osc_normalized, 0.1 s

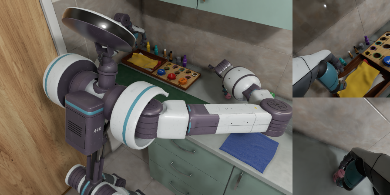R 792 -297 52, 0 -1 -100, 92 -40 0, 28, tips 21 33 153, 30 82 155, 6 81 154. L 817 419 166, 0 1 -100, -97 25 0, 31, tips 21 -32 153, 30 -84 155, 6 -84 154. Base. Camera -392 -560 1004, 59 46 -66, 58 -81 -5

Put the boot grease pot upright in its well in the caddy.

[0.000, 0.000, 0.000, 0.000, 0.000, 0.000, 0.77, 0.000, 0.000, 0.000, 0.000, 0.000, 0.000, 0.000, 0.000, 0.000, 0.000, 0.000, 0.000, 0.000, 0.000, 0.000, 0.48, 0.000, 0.000, 0.000, 0.000, 0.000, 0.000, 0.000, 0.000, 0.000, 0.000, 0.000, 0.000]
